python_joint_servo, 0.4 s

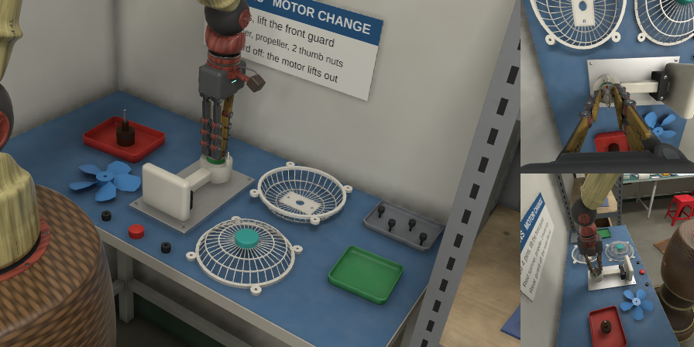R joints -12 21 35 89 0 37 -89, 581 120 889, -2 0 -100, -98 -20 2, 27. Torso joints 248. Base. Camera -216 -705 1565, 63 56 -54, 70 -71 9
arm.servo_j([-0.213, 0.363, 0.608, 1.545, 0.003, 0.638, -1.559])
arm.gripper.move(0.027)
torso.move(0.248)
base.move(0.000, 0.000, 0.000)

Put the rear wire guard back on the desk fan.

arm.servo_j([-0.212, 0.307, 0.577, 1.564, 0.003, 0.706, -1.560])
